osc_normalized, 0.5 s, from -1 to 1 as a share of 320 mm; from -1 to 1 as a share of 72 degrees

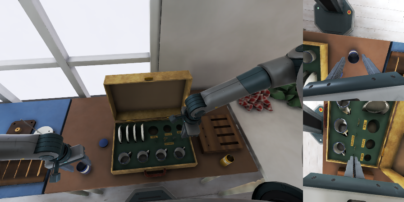R 421 -199 111, 0 0 -100, 100 0 0, 4. L 325 309 81, 0 0 -100, -26 97 0, 68. Base. Head -5 53. Camera 129 -6 803, 60 -6 -80, -9 -100 0

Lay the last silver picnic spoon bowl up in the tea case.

[0.002, 0.000, -0.017, 0.000, 0.000, 0.000, 1.00, -0.002, -0.001, -0.041, 0.000, 0.000, 0.000, -0.06, 0.000, 0.000, 0.000, 0.000, 0.000]
